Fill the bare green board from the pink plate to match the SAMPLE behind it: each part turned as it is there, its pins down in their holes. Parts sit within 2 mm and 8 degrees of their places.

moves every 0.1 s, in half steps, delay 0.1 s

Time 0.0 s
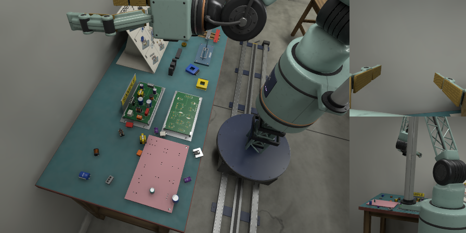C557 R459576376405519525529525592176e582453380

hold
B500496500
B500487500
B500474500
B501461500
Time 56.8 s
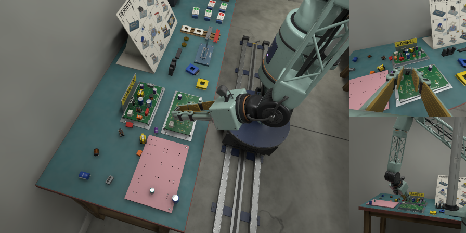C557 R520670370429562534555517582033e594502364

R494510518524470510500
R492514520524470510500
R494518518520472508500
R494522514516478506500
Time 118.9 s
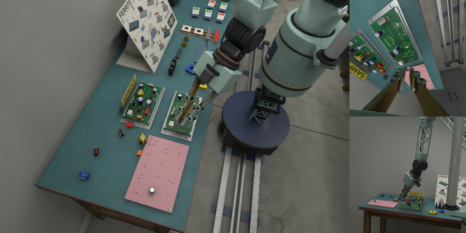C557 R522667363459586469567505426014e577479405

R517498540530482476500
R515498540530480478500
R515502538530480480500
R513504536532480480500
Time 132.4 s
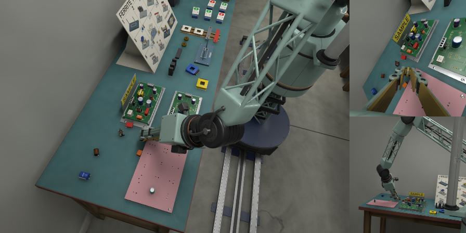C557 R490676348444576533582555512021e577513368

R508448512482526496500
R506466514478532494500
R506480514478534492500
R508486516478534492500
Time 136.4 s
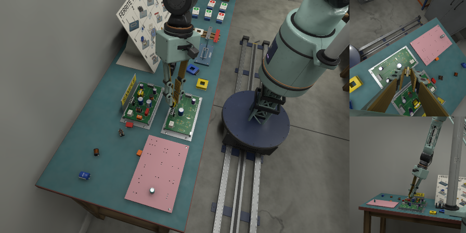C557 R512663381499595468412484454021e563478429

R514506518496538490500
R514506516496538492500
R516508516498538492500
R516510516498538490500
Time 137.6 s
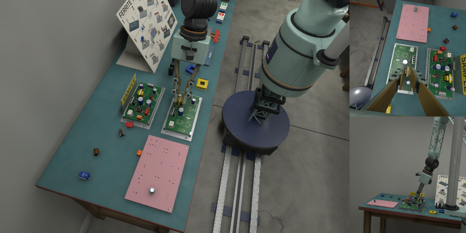C557 R520673390492595468404501527021e561480431

R500510500
R500506500
R500502500500502500500
hold
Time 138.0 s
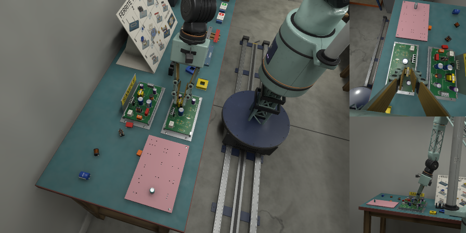C557 R520675390492595468404501526021e558482430

hold
hold
R500504500
R500508500
R500510500
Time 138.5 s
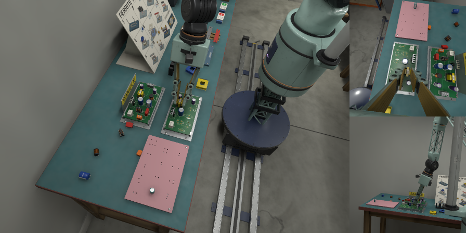C557 R520676390492594468404501527021e558483430

R500508500
R500506500
R500506500
hold
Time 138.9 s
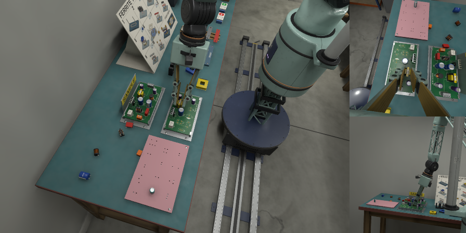C557 R520678390492594468404501527021e557484429

hold
hold
R500502500
R500504500500500500516
R500504500
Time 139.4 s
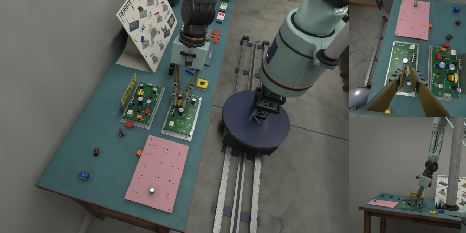C557 R520678390492594468404501527021e557485429

hold
hold
hold
hold
R500486500500500500516
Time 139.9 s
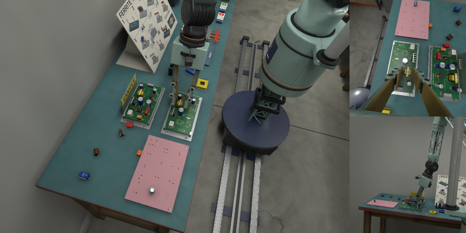C557 R520678390492594468404501527037e556485429

R500466498
R502436494498494502500
R502418486496486504500
R502424474492476506500
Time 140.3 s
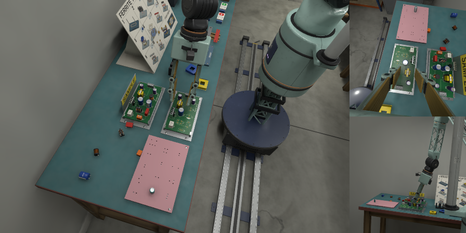C557 R520670389492594467403500525053e561480431

R497448462490468504500
R491472456488462504500
R485480456488460502500
R481484456488460504500
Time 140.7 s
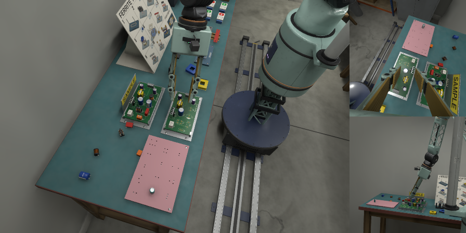C557 R519659382496592460400497502053e567474434

R475488458488460504500
R473490458488460504500
R469492460490462504500
R467496460492462506500
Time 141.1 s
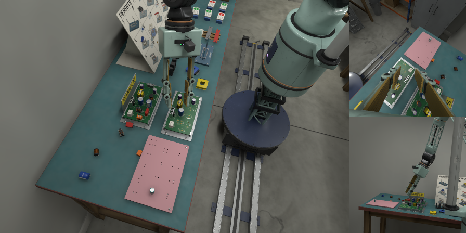C557 R514657373506589455404494474053e563477433

R465496462492462508500
R461500463492462508500
R461498463494462508500
R459500463494462508500
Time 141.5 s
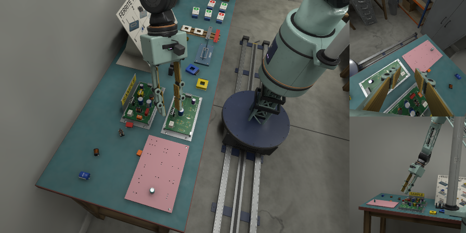C557 R507656365515588455415488449053e557484430

R455500465496462508500
R453504465496462510500
R451504465498462510500
R449504465498462510500
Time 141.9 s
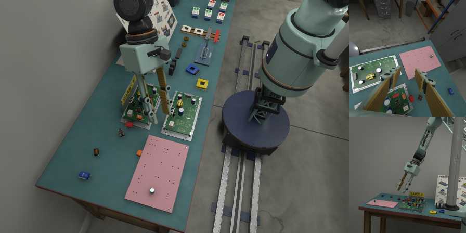C557 R498656358523588459434483427053e551492425

R446504467500462512500
R444506467500464514500
R443508465502464514500
R439510465504464514500
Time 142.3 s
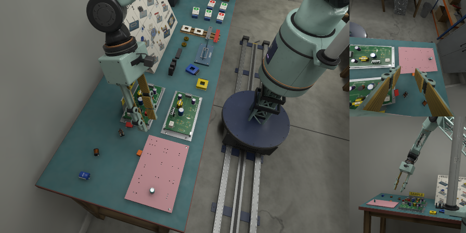C557 R487657351527590467457480412053e546502419

R436512467506464514500
R432512469506464514500
R430514467506466516500
R426518467508466518500
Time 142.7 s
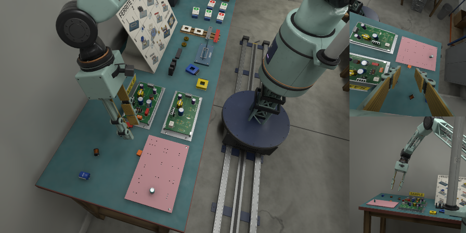C557 R473659345527594479484482403053e540516410

R422520467510466518500
R414526467512466520500
R410534469514468520500
R410542471512472522500
